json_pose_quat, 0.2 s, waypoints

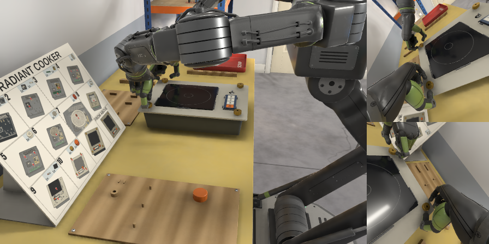R 505 -111 72, -1 -2 -100, 88 47 -2, 20, tips 17 22 107, 17 71 108, 7 44 74, -10 39 64, -22 40 58. L 507 105 75, -1 1 -100, -14 99 1, 20, tips 17 -22 106, 17 -71 108, 6 -43 74, -10 -42 64, -22 -40 58. Base. Camera 230 984 506, 16 -87 -47, -98 -18 0
{"right": {"position": [0.505, -0.111, 0.072], "rotation": [0.000, 0.516, 0.857, -0.010], "gripper": 0.020, "thumb": [0.017, 0.022, 0.107], "index": [0.017, 0.071, 0.108], "middle": [0.007, 0.044, 0.074], "ring": [-0.010, 0.039, 0.064], "little": [-0.022, 0.040, 0.058]}, "left": {"position": [0.507, 0.105, 0.075], "rotation": [0.005, 0.071, -0.997, -0.004], "gripper": 0.020, "thumb": [0.017, -0.022, 0.106], "index": [0.017, -0.071, 0.108], "middle": [0.006, -0.043, 0.074], "ring": [-0.010, -0.042, 0.064], "little": [-0.022, -0.040, 0.058]}, "base": [0.000, 0.000, 0.000]}

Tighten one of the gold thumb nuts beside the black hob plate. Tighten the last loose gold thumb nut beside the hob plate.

{"right": {"position": [0.506, -0.110, 0.073], "rotation": [0.001, 0.413, 0.911, -0.004], "gripper": 0.021, "thumb": [0.017, 0.023, 0.107], "ring": [-0.010, 0.040, 0.066], "little": [-0.021, 0.039, 0.060]}, "left": {"rotation": [0.003, 0.186, -0.983, 0.000], "gripper": 0.021, "thumb": [0.017, -0.022, 0.107], "index": [0.017, -0.071, 0.107], "middle": [0.006, -0.044, 0.074], "ring": [-0.010, -0.040, 0.065], "little": [-0.021, -0.040, 0.059]}}
